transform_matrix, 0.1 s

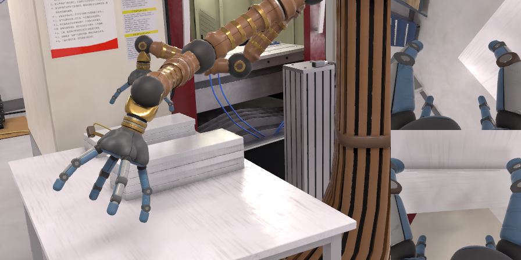R 815 -119 154, 14 2 -99, 99 -7 14, 195, tips 0 -137 159, 138 0 162, 0 138 162, -138 0 162. L 587 997 225, 35 45 -82, 53 -82 -22, 195, tips 0 110 179, 110 0 179, 0 -110 179, -110 0 179. Camera 121 2116 747, 19 -94 -29, -98 -18 -7
right matrix: 0.068 0.988 0.140 0.815 0.997 -0.071 0.016 -0.119 0.026 0.139 -0.990 0.154; gripper: 0.195; thumb: 0.000 -0.137 0.159; index: 0.138 0.000 0.162; middle: 0.000 0.138 0.162; ring: -0.138 0.000 0.162
left matrix: 0.773 0.529 0.350 0.587 0.356 -0.819 0.450 0.997 0.525 -0.223 -0.821 0.225; gripper: 0.195; thumb: 0.000 0.110 0.179; index: 0.110 0.000 0.179; middle: 0.000 -0.110 0.179; ring: -0.110 0.000 0.179

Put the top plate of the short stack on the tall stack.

right matrix: 0.070 0.997 0.031 0.826 0.998 -0.070 0.004 -0.109 0.006 0.030 -1.000 0.128; thumb: 0.000 -0.136 0.159
left matrix: 0.773 0.528 0.350 0.587 0.356 -0.819 0.449 0.997 0.525 -0.223 -0.822 0.225
